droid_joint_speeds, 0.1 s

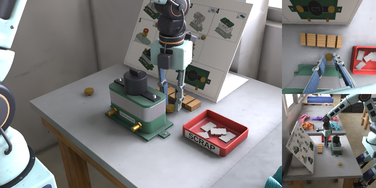R joints -13 30 -22 106 15 47 -34, 503 -38 34, 0 0 -100, 29 -96 0, 28. Torso joints 280. Camera -55 -538 513, 57 64 -51, 73 -68 -5

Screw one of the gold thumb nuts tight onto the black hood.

[-0.02, -0.08, -0.02, -0.02, -0.04, 0.09, 0.03, 0.86, 0.000]
